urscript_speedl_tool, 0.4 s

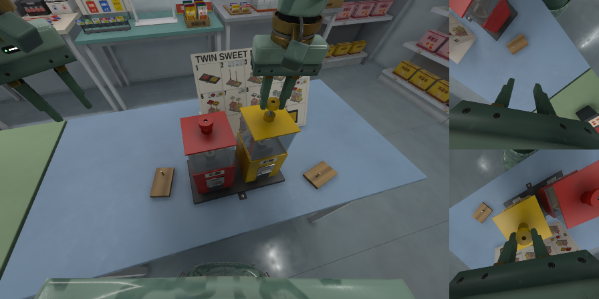R 104 226 290, 0 100 0, -100 0 -1, 29. L -288 200 242, 0 100 -1, -69 0 -72, 41. Base. Head 0 54. Camera 499, 0 81 59, 100 0 0

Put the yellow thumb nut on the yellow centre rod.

speedl(in_tool([0.001, -0.001, 0.013, 0.00, 0.00, 0.00]), a=5) # right
rq_move(255) # right
speedl(in_tool([0.000, 0.000, 0.000, 0.00, 0.00, 0.00]), a=5) # left
rq_move(161) # left
set_base([0.000, 0.000, 0.000])
set_head([0.00, 0.00])
